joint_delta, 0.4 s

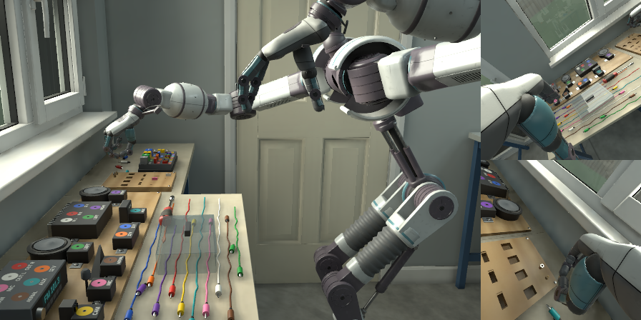R joints 94 38 -60 86 63 -59 8, 891 -130 73, 6 4 -100, 83 56 7, 0, tips 24 47 131, 27 69 136, 9 54 80. L joints 102 131 -53 128 112 -63 3, 362 583 369, 0 0 -100, -100 0 0, 119, tips 22 14 152, 30 -130 154, 6 -130 154. Torso joints 388. Base. Camera 445 1503 487, 0 -97 -25, -100 0 0

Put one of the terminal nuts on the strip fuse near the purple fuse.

R486561553437769436077500t500503499i501493496m500502498 L500500500499500500500500 B500500500
